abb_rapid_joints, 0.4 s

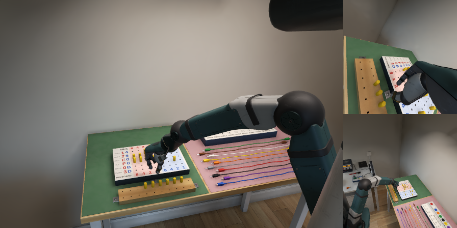R joints -46 22 104 17 0, 453 433 86, 0 0 -100, 69 72 0, 10, tips 15 29 124, 16 65 125, 7 43 74. Torso joints 488. Camera -274 411 692, 89 -5 -45, -4 -100 3
MoveAbsJ [-46.3,21.8,103.9,17.1,-0.2], vmax, fine, tool0;
g_MoveTo 10.2;
Set_thumb [15.3,28.9,124.3];
Set_index [15.6,65.0,125.4];
Set_middle [6.6,43.4,74.3];
Set_torso [487.9];

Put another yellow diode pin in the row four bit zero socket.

MoveAbsJ [-50.8,24.6,104.5,13.8,0.2], vmax, fine, tool0;
g_MoveTo 10.4;
Set_thumb [15.5,28.8,124.3];
Set_index [15.5,65.1,125.4];
Set_middle [6.6,43.4,74.4];
